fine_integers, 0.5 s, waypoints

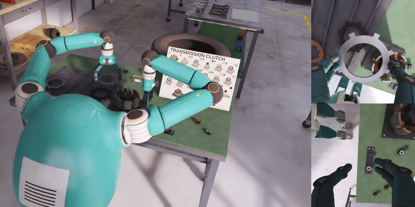R 351 -183 171, 1 0 -100, 99 13 1, 52, tips 0 -35 145, 12 34 146, -12 35 147. L 533 101 144, 0 -1 -100, 39 -92 1, 111, tips 0 66 146, 12 -63 147, -12 -62 147. Base. Camera -718 -490 945, 80 20 -57, 29 -95 8
35062,-18251,17100,20625,23594,100,5212,0,-3498,14527,1152,3398,14643,-1151,3450,14694,53282,10090,14415,30669,6243,-65,11137,0,6617,14554,1151,-6270,14676,-1152,-6191,14670,0,0,0

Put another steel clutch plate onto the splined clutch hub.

35028,-18256,17019,20632,23604,95,5202,0,-3470,14524,1151,3487,14647,-1151,3460,14726,52190,-566,13996,30647,6227,-84,9696,0,5132,14791,1152,-4941,14814,-1151,-4860,14800,5,8,-1
